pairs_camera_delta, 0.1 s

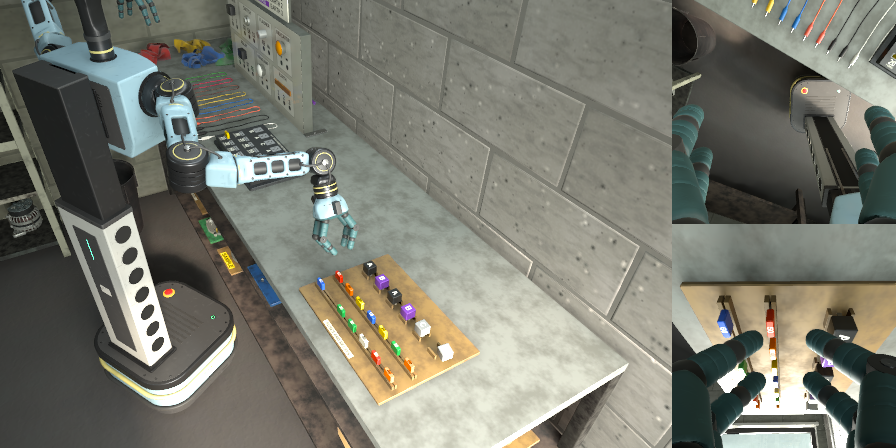R 6 55 1323, 21 94 27, 87 -31 39, 30, tips 18 -22 131, 19 24 131, -19 23 131, -19 -23 131. L -662 -696 1760, -1 78 63, 85 34 -41, 112, tips 19 66 131, 19 -66 131, -19 -66 131, -19 66 131. Base. Camera 1828, 1 -78 -63

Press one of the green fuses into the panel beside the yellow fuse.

R: position x=+9 y=+46 z=-57 rotation rx=-0.6 ry=+0.2 rz=-0.3 grip=-1 index index_x=+0 index_y=+0 index_z=+0 middle middle_x=+0 middle_y=+0 middle_z=+0 ring ring_x=+0 ring_y=+1 ring_z=+0 | L: position x=+0 y=+0 z=+0 | base forward=+0 left=+0 turn_left=+0.0
